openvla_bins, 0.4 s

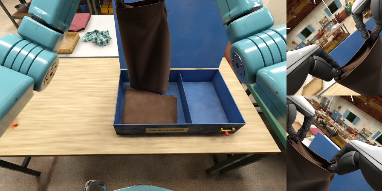R 58 -336 491, -23 48 85, -28 -86 41, 0, tips 15 37 125, 21 50 125, 6 50 126. L -79 -322 483, 8 43 90, -2 90 -43, 0, tips 16 -36 124, 21 -49 125, 3 -47 122. Base. Head 0 52. Camera 674, 0 -61 -79

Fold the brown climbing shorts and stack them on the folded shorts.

128 128 128 128 128 128 0 128 128 128 128 128 128 128 128 128 128 128 128 128 128 128 0 128 128 128 128 128 128 128 128 128 128 128 128 128 128
